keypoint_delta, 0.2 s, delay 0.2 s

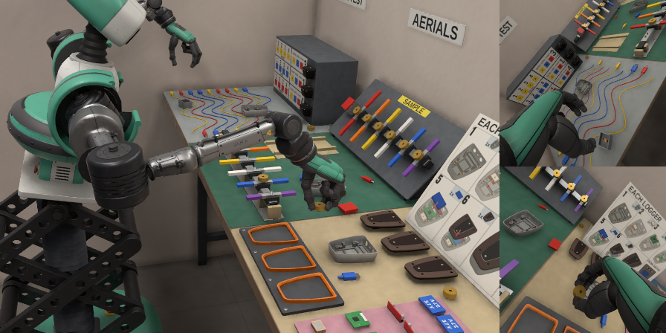R 173 575 1052, 0 100 0, 96 0 29, 16, tips 15 29 124, 25 59 126, 6 62 125, -10 42 57, -22 41 51. L -212 497 1901, 0 100 1, -99 0 16, 50, tips 15 -14 125, 24 -79 125, 7 -80 125, -10 -40 66, -21 -39 59. Base. Camera 670, 1 42 91, 100 -4 0

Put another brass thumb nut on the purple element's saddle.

R437495576515500498480501502t503521494i497489496m500490496r500501499l500500500 L500500500504500499495500501t500501500m500500500r500500500l500500500 B500500500
